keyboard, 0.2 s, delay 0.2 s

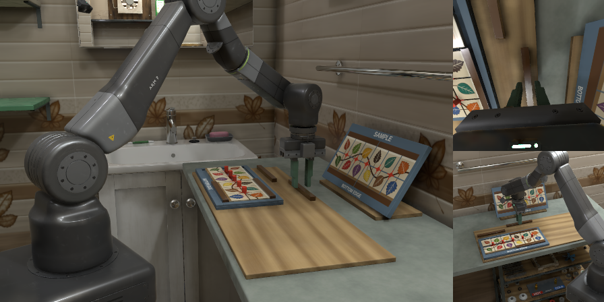R 196 330 1088, 0 100 0, 98 0 21, 25. Base. Camera 1215, 0 22 98, 100 1 0

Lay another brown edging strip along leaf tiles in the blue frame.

> f1 x15
